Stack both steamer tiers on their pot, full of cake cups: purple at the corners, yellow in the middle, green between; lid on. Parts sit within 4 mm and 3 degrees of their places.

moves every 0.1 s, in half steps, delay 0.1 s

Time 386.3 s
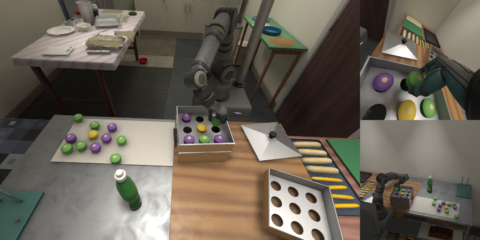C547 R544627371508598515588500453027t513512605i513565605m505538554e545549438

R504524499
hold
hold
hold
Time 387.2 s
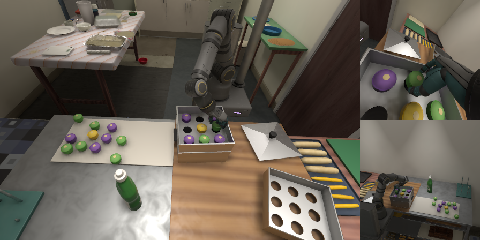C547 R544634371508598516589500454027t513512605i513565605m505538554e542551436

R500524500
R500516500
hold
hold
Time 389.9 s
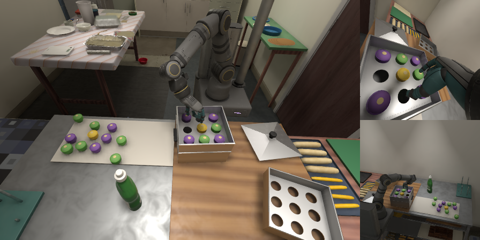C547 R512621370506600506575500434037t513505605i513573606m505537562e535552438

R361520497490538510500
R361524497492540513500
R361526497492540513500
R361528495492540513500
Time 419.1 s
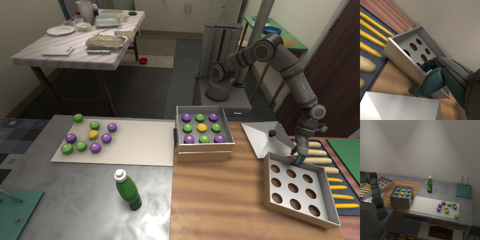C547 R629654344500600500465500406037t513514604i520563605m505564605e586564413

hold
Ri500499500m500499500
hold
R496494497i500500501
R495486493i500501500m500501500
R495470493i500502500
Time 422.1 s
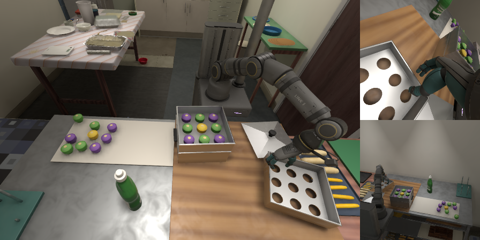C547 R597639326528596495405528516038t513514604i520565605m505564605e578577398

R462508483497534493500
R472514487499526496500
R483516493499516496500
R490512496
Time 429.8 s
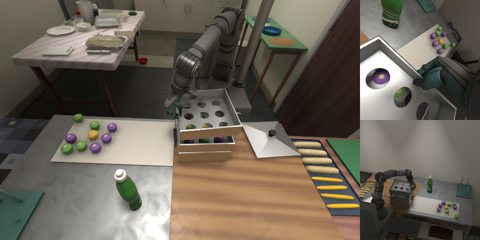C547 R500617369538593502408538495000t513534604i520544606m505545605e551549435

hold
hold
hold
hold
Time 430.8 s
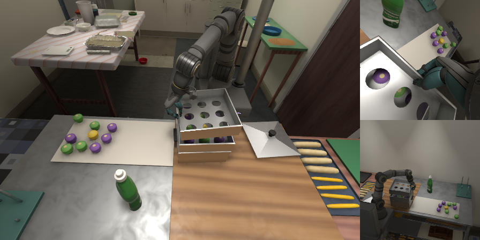C547 R501618369539592502408539495000t513534604i520544606m505545605e551549435

R506518499500504488500
R506522499501504482500
R502524500501502482500
R498522500
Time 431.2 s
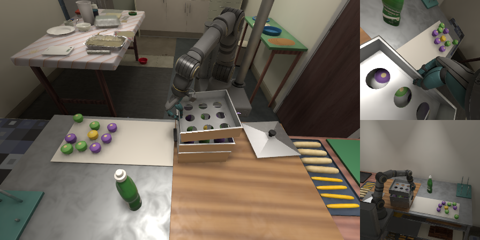C547 R502621369543590501410543497000t513534604i520544606m505545605e549549433

R492516501501500494500t506534480m498482488
R488510500500500498500
R486506500500500502500
R488500500499500504500
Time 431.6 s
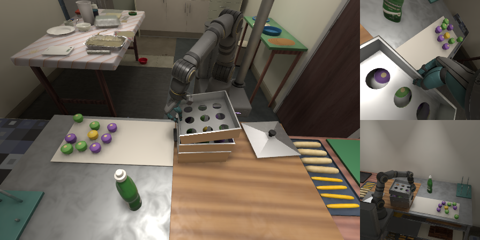C547 R501624369545589502411545497000t513534604i520544606m505545605e548550432

R494498499499500506500
R498498500499500508500
R502498500498500510500
R504496501500500510500
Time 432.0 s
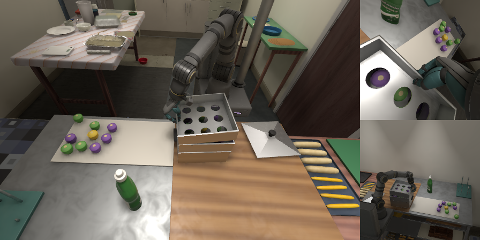C547 R500624369540591501409540497000t513534604i520544606m505545605e550549433

R504498501500500510500
R504498499501500508500
R504498499
R504498499500500502500
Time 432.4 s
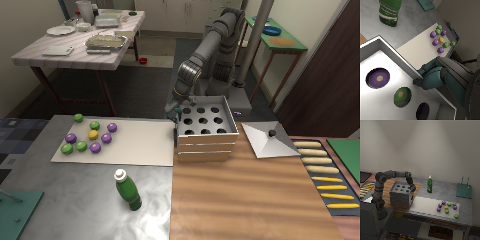C547 R500624369533594501406533497000t513534604i520544606m505545605e551549434

hold
hold
hold
hold
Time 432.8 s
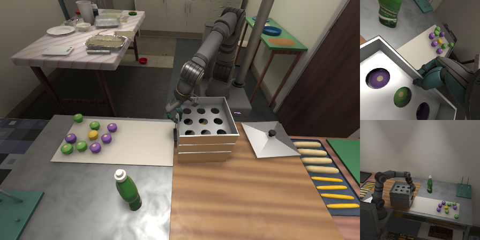C547 R500624369532595501405532497000t513534604i520544606m505545605e551549435

R500502500500500500500t502519492i497489495m499490495
Rt500501500i500499500m500499500
Rt500499500i500501500m500501500
Rt500499500i500501500m500502500
Rt500499500i500502500m500503500
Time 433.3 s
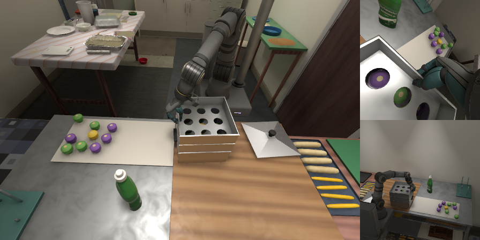C547 R500624369531595500405531497002t513531605i521545606m506546605e552549435

Rt500498500i500503500m500503500
Rt500491499i500511499m500508500
Rt500490499i499513499m500510500
Rt500492500i499509500
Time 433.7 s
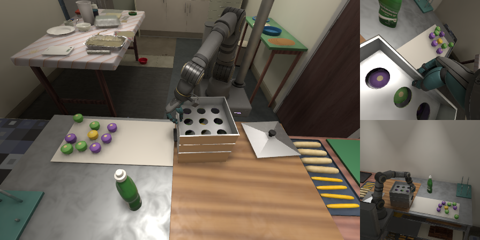C547 R500624369532595501405532497013t513526604i521552605m506552605e552549435

hold
hold
hold
R500490500
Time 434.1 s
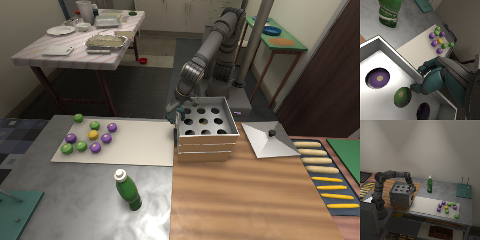C547 R500624369532595500405532497025t513520604i520559606m506558605e552549435

R500476500
R500454500
R500436500
R498428498
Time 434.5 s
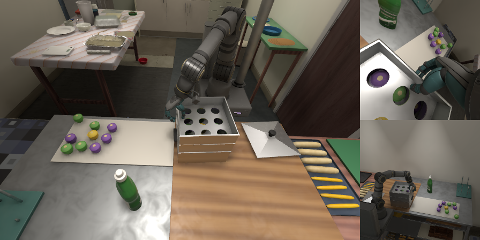C547 R500618369532595500405532497026t513520604i520559606m506558605e552548436

R498432500
R500448500
R500470500
R500486498
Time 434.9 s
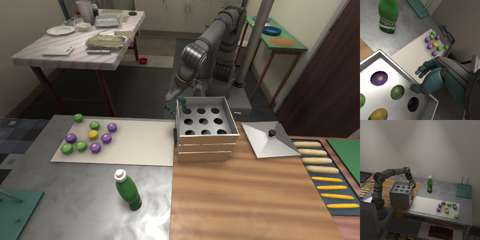C547 R500609369532595500405532497026t513520604i520559606m506558605e553548438

hold
hold
hold
B500499500
B498494500
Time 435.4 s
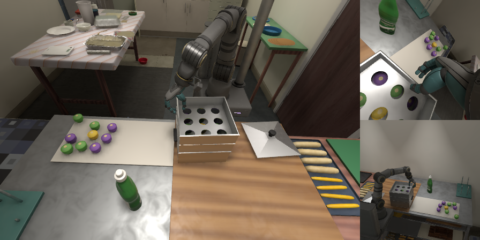C547 R500609369532595500405532497026t513520604i520559606m506558605e553548438

B494484500
B490472500
B487461500
B484453500
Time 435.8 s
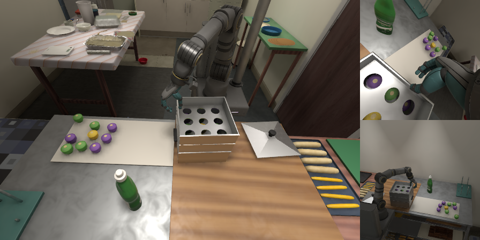C547 R493609372531595501405531497026t513520604i520559606m506558605e542548441

B481446500
B479441499
B479438499
B479438500
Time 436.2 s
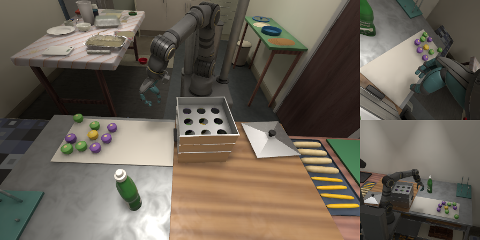C547 R469609381532595500405532497026t513520604i520559606m506558605e518548450

B479440500
B481444500
B483450500
B486459500
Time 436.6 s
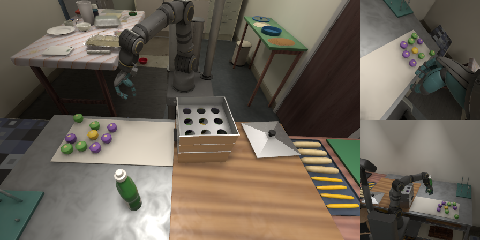C547 R444609390532595500405532497026t513520604i520559606m506558605e494548459

B489470500
R504498499 B494481500
B497492500
hold
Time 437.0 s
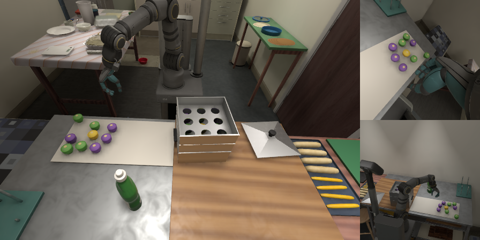C547 R432608394532595500405532497026t513520604i520559606m506558605e485548463

hold
hold
hold
hold
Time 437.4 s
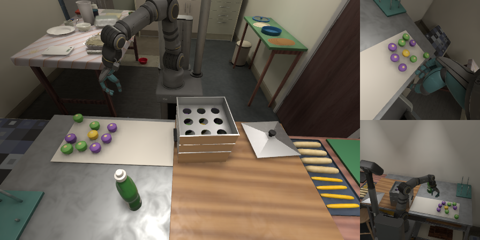C547 R433608394532595500405532497026t513520604i520559606m506558605e485548463

Rt500497501i500505501m499497499
Rt500487502i498515502m499487489
Rt500477501i495524500m499479473
Rt500475498i494523497m500484468
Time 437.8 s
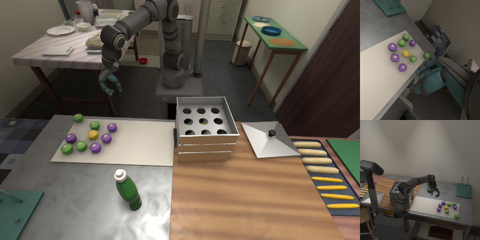C547 R432608394532595500405532497034t513512606i519569608m505549598e485548463

Rt500482497i495515496m501493475
Rm501499484
Rm500499492
Rm500500495
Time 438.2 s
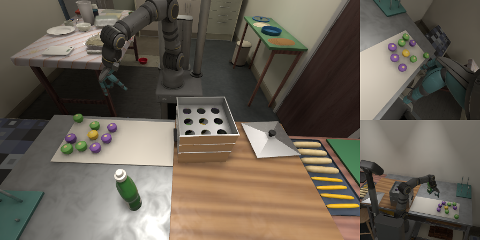C547 R432608394532595500405532497058t513491604i513586605m505537565e485548463

R498498498t500502501i499497501m500500498
R491496494500500502500t500508501i499491500
R482496489499498506500t500512501i500488500
R467524482500498510500
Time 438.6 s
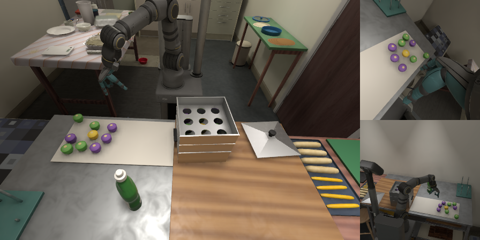C547 R432608394531595500405531497051t512494604i512579606m505537562e485548462

R454558474501498516500t500508499i500497500
R448594471500496522500t500500499i500495500
R452616472499496528500t501514500i501482499m500500498
R464632476497494530500t500501500i500499500m500499500
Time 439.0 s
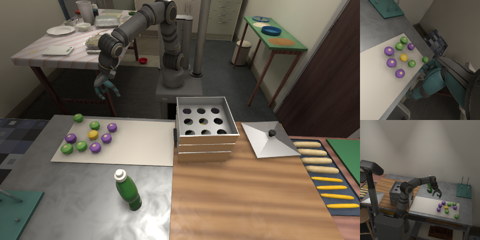C547 R424618390522598501403522496038t513503605i513571605m505537562e482550456

R475636482497494530500i500507500m500500501
R484632487498494526500m500500501
R491618492498494522500
R497594495499496516500
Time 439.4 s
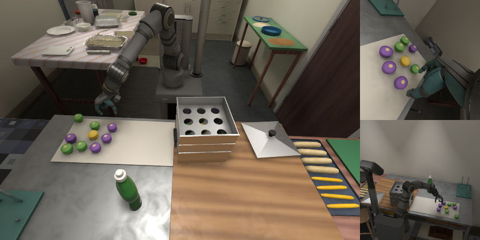C547 R419640387506600501400506493037t513505605i513573605m505537563e480554447

R500566498498498510500
R500538498
R500518500
hold
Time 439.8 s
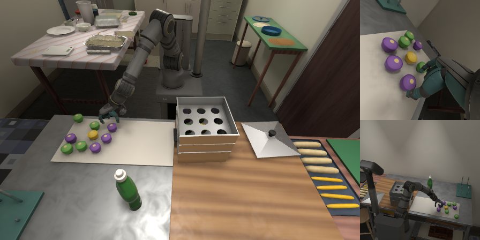C547 R419651386500600500400500491038t513505605i513574605m505537562e481556442

R500502500
hold
hold
R498514500
R496526501
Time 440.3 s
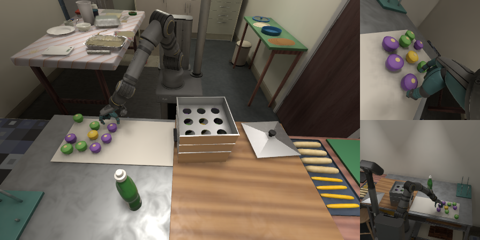C547 R419651386500600500400500491038t513505605i513574605m505537562e481557442

R496536501
R498538500
R500530500
R500520500
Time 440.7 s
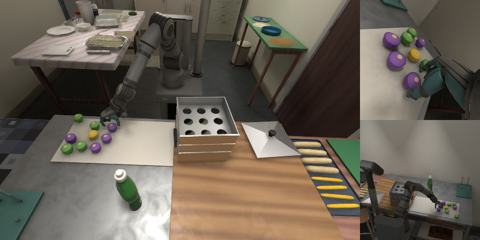C547 R418657387500600500400500491038t513505605i513574605m505537562e480559438

hold
hold
hold
hold
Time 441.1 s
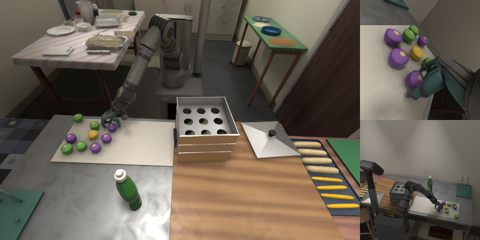C547 R418659387500600500400500491038t513505605i513574605m505537562e480559438

Rt500504500i500495500
hold
Rt500504500i500495500
Rt500504500i500495500
Ri500495500
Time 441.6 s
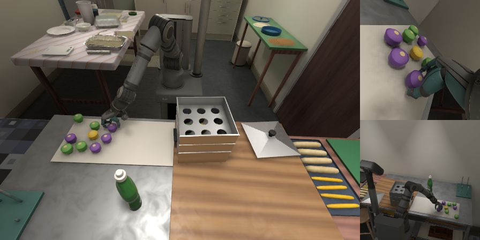C547 R418659387500600500400500491030t513509605i513568605m505537562e480559438

Rt500504500i500495500
Rt500500499i500499500
Rt500505499i500496499m500500499
Rt500507499i500494499m500500497
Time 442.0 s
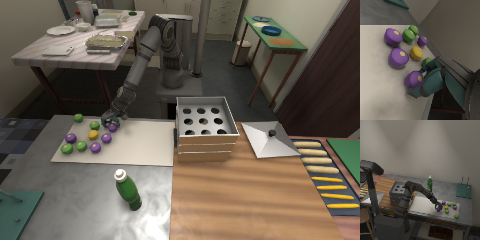C547 R418659387500600500400500491028t513510604i513565605m505537562e480559438

Rt501508500i501492499
R500494500m500500497
R500482500t500507500m500500497
R500460498500498500500
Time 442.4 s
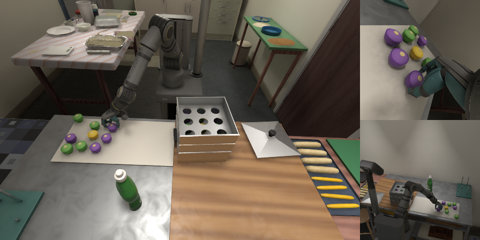C547 R418658387500600500400500491027t513511605i513565605m505537558e480559438

R502436498500496500500m500500497
R509410497500492500500
R519390495500490500500
R534380492500488500500m500501498
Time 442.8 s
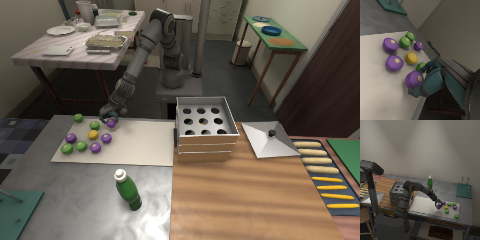C547 R420645386500600500401500488027t512511605i513565605m505537556e482554446

R551380486500486500500
R572388482500484500500
R589402477502482500500
R606420473502482500500
